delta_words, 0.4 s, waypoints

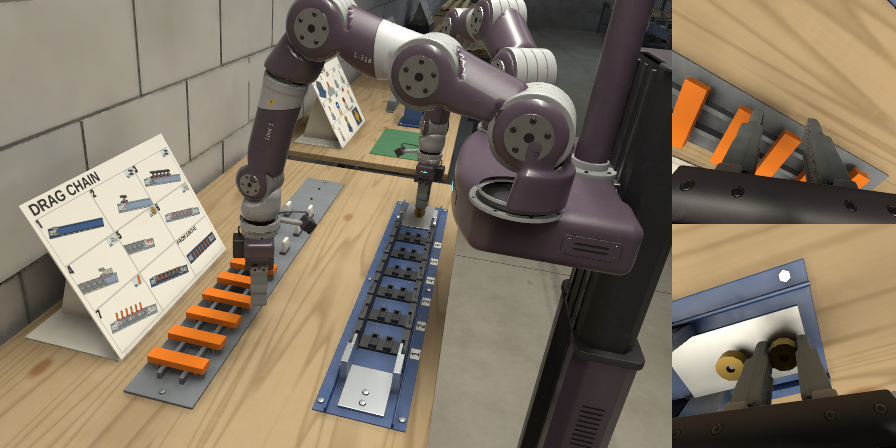R 290 627 1464, 0 100 0, 35 0 94, 27. L -103 575 877, 0 100 0, 13 0 -99, 42. Base. Camera 656, 3 44 90, 100 -7 0

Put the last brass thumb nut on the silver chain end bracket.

R down 2 cw 43 close 27 L right 0 B500500500
